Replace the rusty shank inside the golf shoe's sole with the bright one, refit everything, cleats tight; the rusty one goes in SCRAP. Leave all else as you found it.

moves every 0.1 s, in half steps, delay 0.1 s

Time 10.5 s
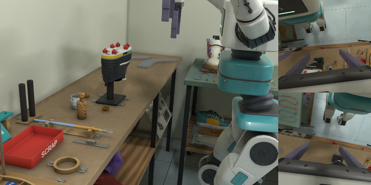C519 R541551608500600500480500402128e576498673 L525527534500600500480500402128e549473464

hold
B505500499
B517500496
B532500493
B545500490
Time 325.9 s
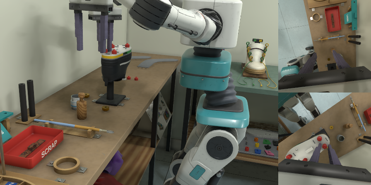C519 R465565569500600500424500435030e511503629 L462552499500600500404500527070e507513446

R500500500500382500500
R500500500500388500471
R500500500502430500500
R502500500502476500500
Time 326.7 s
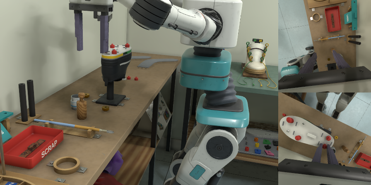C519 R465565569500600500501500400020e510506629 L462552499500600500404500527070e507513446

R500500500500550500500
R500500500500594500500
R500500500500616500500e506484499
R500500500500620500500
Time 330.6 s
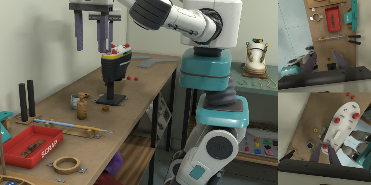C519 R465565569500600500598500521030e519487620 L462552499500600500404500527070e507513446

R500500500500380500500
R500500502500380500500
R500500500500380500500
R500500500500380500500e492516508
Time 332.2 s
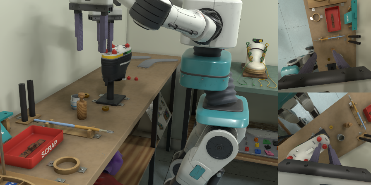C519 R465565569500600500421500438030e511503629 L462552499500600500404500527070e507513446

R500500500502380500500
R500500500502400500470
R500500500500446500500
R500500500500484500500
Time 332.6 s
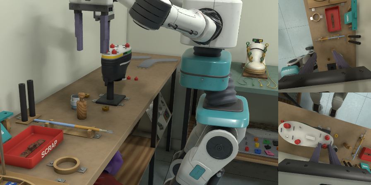C519 R465565569500600500493500400030e510506629 L462552499500600500404500527070e507513446

R500500500500498500500
hold
hold
R500500500500518500500
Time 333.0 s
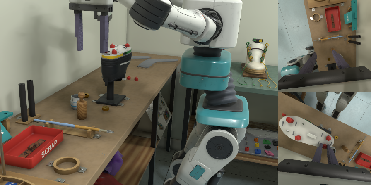C519 R465565569500600500501500400020e510507629 L462552499500600500404500527070e507513446

R500500500500564500500e503486497
R500500500500604500500
R500500500500618500500
R500500500500620500500
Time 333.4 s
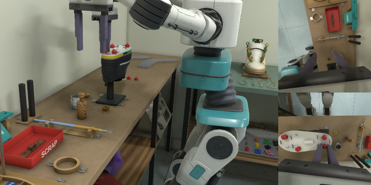C519 R465565569500600500449500414020e510505629 L462552499500600500404500527070e507513446

R500500500500620500500
R500500500500618500500
R500500500500618500500
R500500500500620500500e509480494
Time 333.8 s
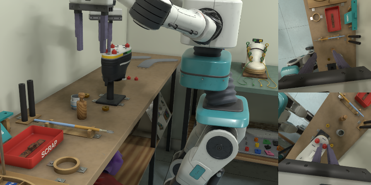C519 R465565569500600500401500486020e511502628 L462552499500600500404500527070e507513446

R498500498500620500500
R498500498500620500500
R498500498500620500500
R498500500500620500500
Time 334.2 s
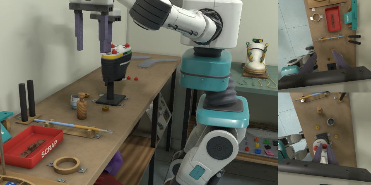C519 R465565569500600500428500569020e513498627 L462552499500600500404500527070e507513446

R496500501500620502500
R496500501500618502500e510476490
R496500501500618502500
R496500501500620502500
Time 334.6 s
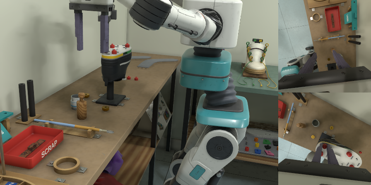C519 R466565569501600500508500600020e515494625 L462551499500600500404500527070e507513446

R497500503500620502500
R497500503500620502500
R497500503500620502500
R497500503502620502500e516476478
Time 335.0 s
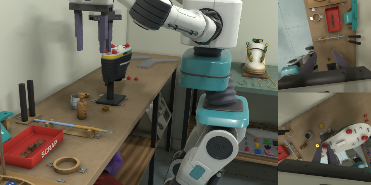C519 R466565569500600500583500555020e517490623 L462552499500600500404500527070e507513446

R497500503502620502500
R497500505502600502510
R497500505500554502509
hold
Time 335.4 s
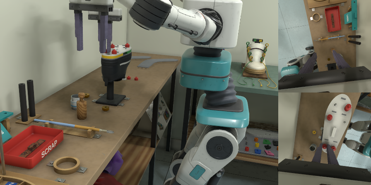C519 R465565569500600500598500481020e520486619 L462552499500600500404500527070e507513446

R497500505502502500500
hold
R502502498
R502500498500480502500
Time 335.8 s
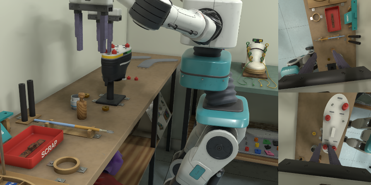C519 R465565569500600500597500478029e520485619 L462552499500600500404500527070e507513446

R502500500500434500500
R500500500500398500500
R498500500500384500500
R500500502500380500500
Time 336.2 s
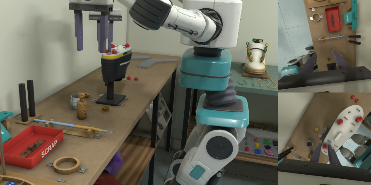C519 R465565569500600500595500531029e519487621 L462552499500600500404500527070e507513446

R500500500500380500500e491516512
R500500500500380500500
R500502498500380500500
R500502500500382500500
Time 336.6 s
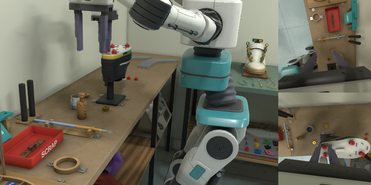C519 R465565569500600500534500594029e516492624 L462552499500600500404500527070e507513446

R500500500500382500500
R500500500500380500500
R500500500500380500500
R500500500500382500500
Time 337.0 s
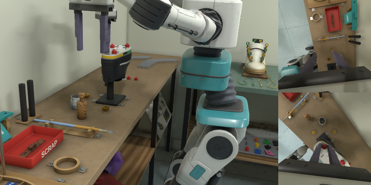C519 R465566569500600500448500585029e514496627 L462552499500600500404500527070e507513446

R500500500500382500500e495512503
R500500500500380500500
R502500500500380500500
R500502500502382500500
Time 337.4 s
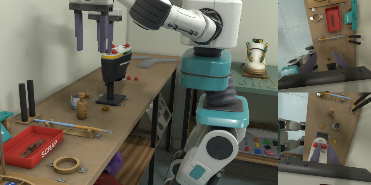C519 R465565569500600500401500512029e512500628 L462552499500600500404500527070e507513446

R500500500502382500500
R500500500500380500500
R500500500500380500500
R500500500500380500500
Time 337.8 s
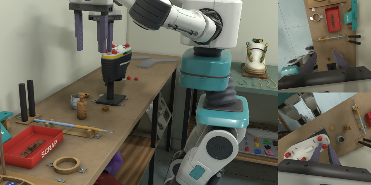C519 R465565569499600500428499430029e511504629 L462552499500600500404500527070e507513446

R500500500500380500500e496508499
R500500500502400500500
R500500500502446500500
hold
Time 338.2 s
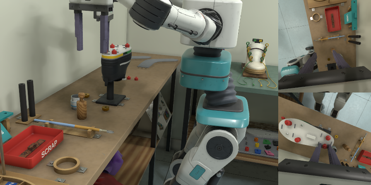C519 R465565569500600500498500400029e510506629 L462552499500600500404500527070e507513446

hold
R500500500500500500471
hold
hold
hold
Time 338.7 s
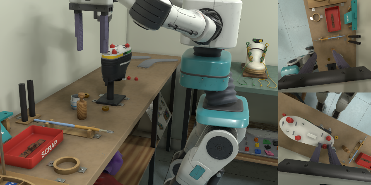C519 R465565569500600500501500400023e510506629 L462552499500600500404500527070e507513446

hold
hold
R500500500500504500500
R500500500500540500500
R500500500500588500500
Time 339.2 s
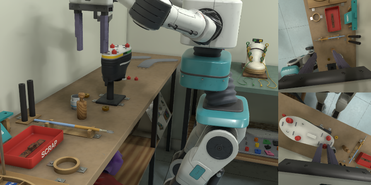C519 R465565569500600500496500400020e510506629 L462552499500600500404500527070e507513446

R500500500500614500500
R500500500500618500500
R500500500500618500500
R500500500500620500500e508480498
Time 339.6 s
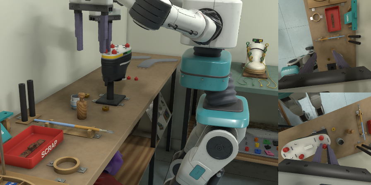C519 R465566569500600500424500436020e511504628 L462552499500600500404500527070e507513446

R500500500500620500500
R500500500500620500500
R498500500500620500500
R498500498500620500500
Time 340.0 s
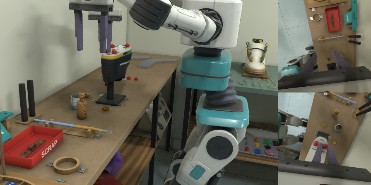C519 R465566569500600500402500520020e512501628 L462552499500600500404500527070e507513446

R498500498500620502500
R498500500500620502500
R496500501500618500500e510476490
R496500501500618500500
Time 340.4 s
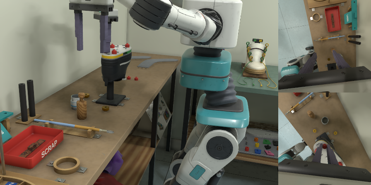C519 R466566569500600500455500589020e513497627 L462552499500600500404500527070e507513446

R496500501502620502500
R496500501502620502500
R496500501500620502500
R497500503500622502500
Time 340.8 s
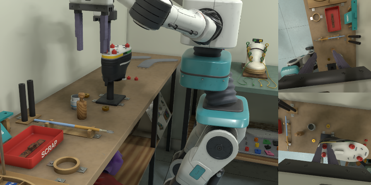C519 R465566569500600500540500592020e515493625 L462552499500600500404500527070e507513446

R498500502502622500500
R500500500500622500500
R500500498500622500500
R498500498500618500500
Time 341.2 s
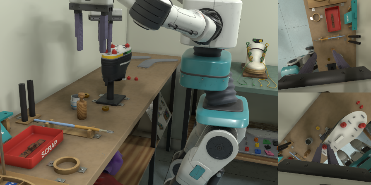C519 R465566569500600500597500525021e518488622 L462552499500600500404500527070e507513446

R498500500500582500500e512482481
R498500500500534502500
hold
hold
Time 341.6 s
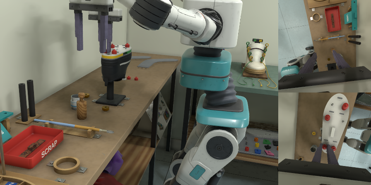C519 R465566569500600500598500478020e520485619 L462552499500600500404500527070e507513446

R498500500500500500510
hold
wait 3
R500500500
R500490500
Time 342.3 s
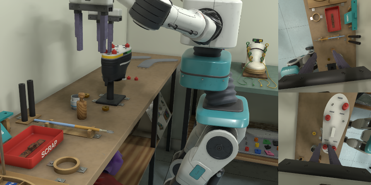C519 R465566569500600500598500478030e520485618 L462552499500600500404500527070e507513446

R500470500
R504456509500494500500
R514462534500480500500
R525478566500462500500
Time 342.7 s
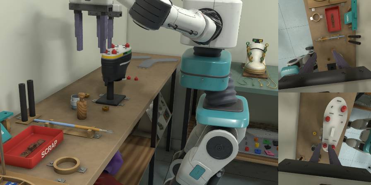C519 R465560570500600500598500480030e521483619 L462552499500600500404500527070e507513446

R537488598500448500500
R543492619500440500500
R547494627500438498500
R549496626500438498500
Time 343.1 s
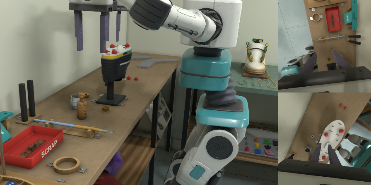C519 R473557590499600500599501516030e528478640 L462552499500600500404500527070e507513446

R550500628502438498500
R548504629502438498500
R547514627502434498500
R546530623502430500500e566542592
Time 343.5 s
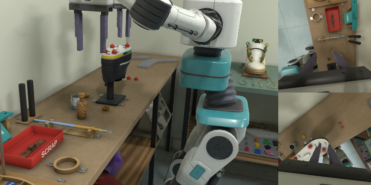C519 R483556617499600499581501559030e540481666 L462552499500600500404500527070e507513446

R543550617502424500500e564552584
R541568608502418500500e558562573
R535590592502416498500
R527604576502418498500
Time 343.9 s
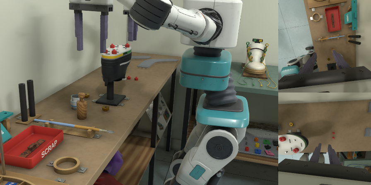C519 R492567643499600499536501593030e555493685 L462552499500600500404500527070e507513446

R522618559502420500500
R516624542500422502500
R510628526500428500500
R506618517502438500500
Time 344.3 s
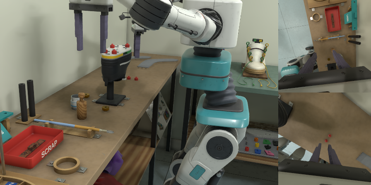C519 R497592656500600500477500597030e561508694 L462552499500600500404500527070e507513446

R502594510502452502500
R500562502500470502500
R500528500500486500500
R500506500
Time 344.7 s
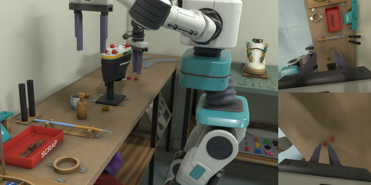C519 R498613658500600500443500582030e557517695 L462552499500600500404500527070e507513446

hold
hold
R500514500e501520504
R498528500e499532504
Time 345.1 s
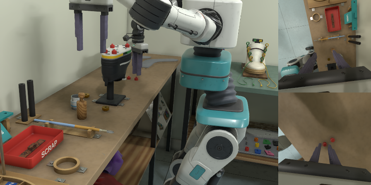C519 R498614658500600500442500581030e557517695 L462552499500600500404500527070e507513446

R500534500
R500528498498500500470
R500516498
R500506500500500502500
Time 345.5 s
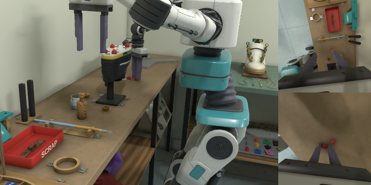C519 R498620658500600500442501581030e556522695 L462552499500600500404500527070e507513446

hold
hold
hold
R500480500
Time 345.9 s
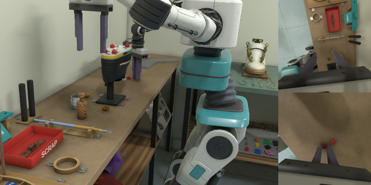C519 R498620658500600500442500581020e556523695 L462552499500600500404500527070e507513446

R500454500500496500500
R498426500500470500500
R498408498500440498500
R499388494500416498500
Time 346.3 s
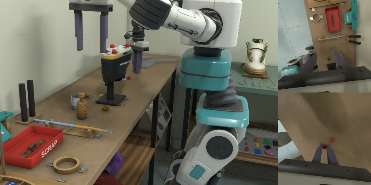C519 R498608658499600500430499571020e559520696 L462552499500600500404500527070e507513446

R495376489500404500500e509456494
R492372483500396500500e497452488
R488374476502390498500e486456485
R484382467502388498500e472456478
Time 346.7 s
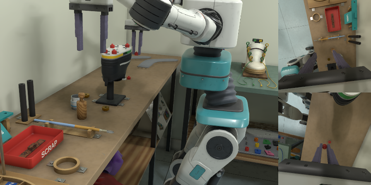C519 R497581655499600500400499506020e562511695 L462552499500600500404500527070e507513446

R480394455500388500500
R470410439500386500500
R464428424500388500500
R454456404500392500500e421470442
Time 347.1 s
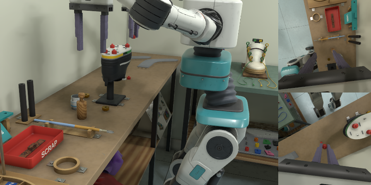C519 R492559644500600500430500429020e554503689 L462552499500600500404500527070e507513446

R446482389500396500500e413478432
R445502383500400500500e409492424
R448512389500404502500e420504426
R460522415498418502500e440514442
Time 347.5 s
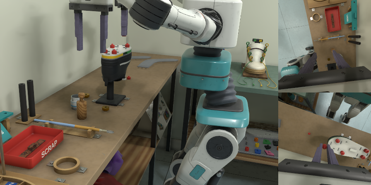C519 R480556620501600501500501400020e535498675 L462552499500600500404500527070e507513446

R474528447498438502500e461518464
R486528476498466502500
R496524493
R500522500
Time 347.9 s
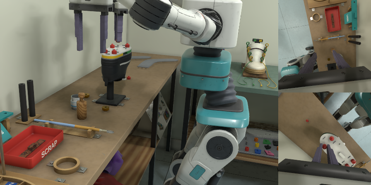C519 R476561610500600500538500407020e525501665 L462552499500600500404500527070e507513446

R500522502
R500514502
hold
hold
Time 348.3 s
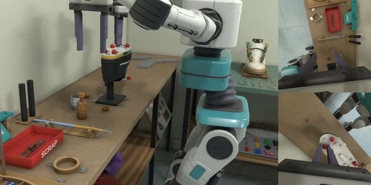C519 R476565610500600500537500407020e525503666 L462552499500600500404500527070e507513446

R500500500500550500500
R500502500500600500500e505482495
R500502500500618500500
R498500500500618500500
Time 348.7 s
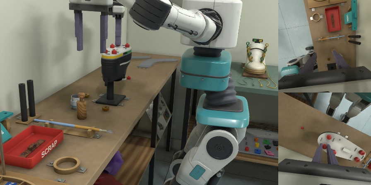C519 R476565610500600500491500400020e526501666 L462552499500600500404500527070e507513446

R498502502500618500500e507478494
R498502502500620500500
R498502502500620500500
R500502502500620500500e508476492
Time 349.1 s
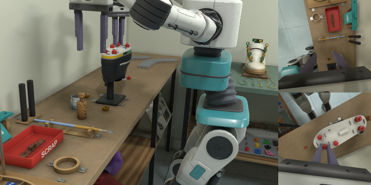C519 R476565610500600500417500445020e527497664 L462552499500600500404500527070e507513446

R500502502500620500500
R500502502500620500500
R500502502500620500500e512472489
R500500502500620500500
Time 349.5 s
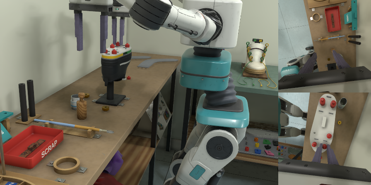C519 R475565610500600500405500531020e528492663 L462552499500600500404500527070e507513446

R500500502502618500500
R500500502502618500500
R500500502500620500500e512468481
R500500502500620500500
